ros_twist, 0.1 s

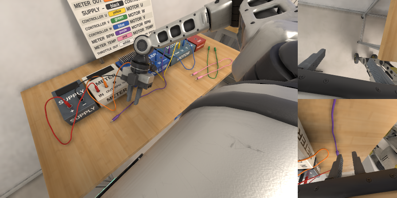R 347 -194 78, -18 50 -85, -95 -32 1, 25. L 294 429 216, 20 -3 -98, -15 -99 0, 110. Base. Head -43 54. Camera 94 -49 482, 43 -39 -81, -68 -73 0

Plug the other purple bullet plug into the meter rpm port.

right_twist: {linear: {x: 0.052, y: 0.109, z: -0.072}, angular: {x: 0.40, y: 0.02, z: -0.42}}
right_gripper: {position: 0.025}
left_twist: {linear: {x: 0.000, y: 0.000, z: 0.000}, angular: {x: 0.00, y: 0.00, z: 0.00}}
left_gripper: {position: 0.110}
cmd_vel: {linear: {x: 0.000, y: 0.000}, angular: {z: 0.00}}
head: {pan: 0.00, tilt: 0.00}
